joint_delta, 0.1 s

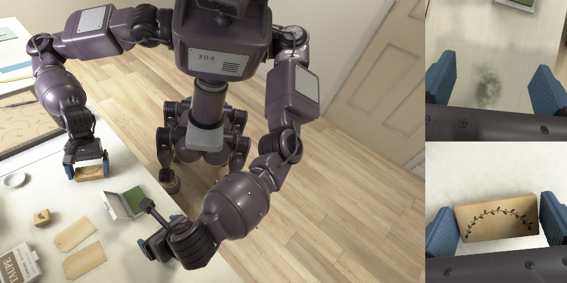R joints 14 73 -5 127 -128 62 25, 552 -372 25, 42 13 -90, 32 -95 1, 93. L joints 97 16 -47 46 91 -90 89, 755 -108 88, -38 -45 -81, -72 69 -5, 85. Torso joints 121. Camera 976 -47 696, -67 7 -74, -3 99 13

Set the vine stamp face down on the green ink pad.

R497499503499503494498477 L500500500499500500500500
